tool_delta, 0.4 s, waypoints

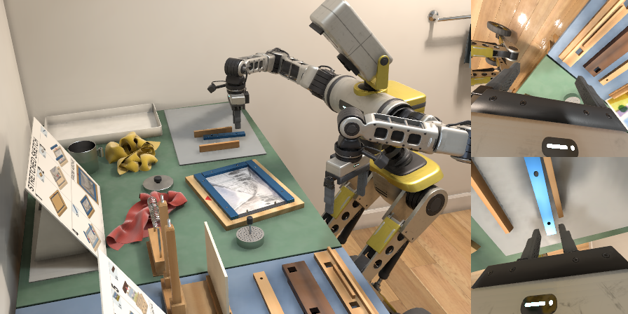R -24 876 1929, 0 100 0, -14 0 99, 36. L 247 783 1247, -1 100 0, -76 0 -65, 110. Base. Camera 933, -2 47 89, 100 3 0

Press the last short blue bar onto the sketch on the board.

R500500510500500500500 L500500500500500500500 B500500500
